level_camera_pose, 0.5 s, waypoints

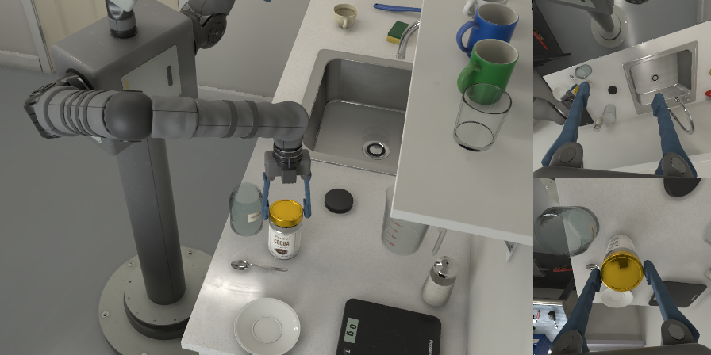R 65 1133 943, 2 98 -17, 100 0 7, 84. L 54 738 1283, 0 100 0, 65 0 76, 124. Camera 1276, 1 73 68, 100 -2 0
R516783486502598483600500507084 L514684571500600500565500576124

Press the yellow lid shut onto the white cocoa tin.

R516785485500600497600500507070
